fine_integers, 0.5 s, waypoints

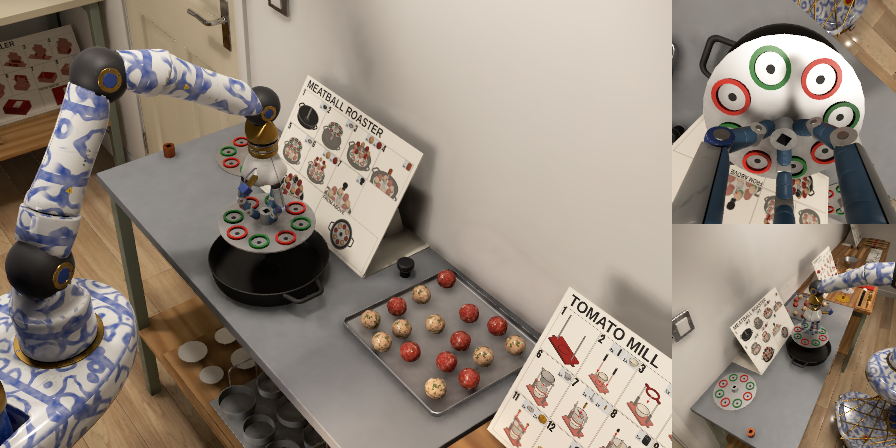R 513 -152 156, -1 0 -100, 34 94 0, 24, tips 0 -20 145, 18 10 145, -17 10 145. Base. Camera -660 -1008 1235, 68 40 -61, 51 -86 0
51340,-15158,15565,-5438,-30867,25,2365,0,-2014,14535,1756,957,14530,-1663,984,14483,0,0,0

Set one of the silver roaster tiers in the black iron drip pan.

51368,-15170,13296,-5439,-30881,36,864,0,-383,13740,-162,-415,13329,157,-88,13398,0,1,0
